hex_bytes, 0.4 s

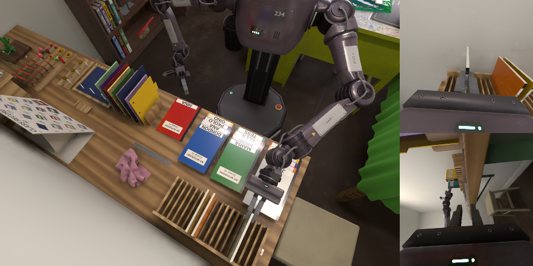R -145 944 703, 27 0 -96, 0 100 0, 20. L 100 738 59, -49 19 -85, -87 0 50, 6. Base. Camera 950, -7 90 43, 100 8 0

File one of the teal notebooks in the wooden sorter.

800800800800800800D266BB80484E7FF7CE801CE7800800800
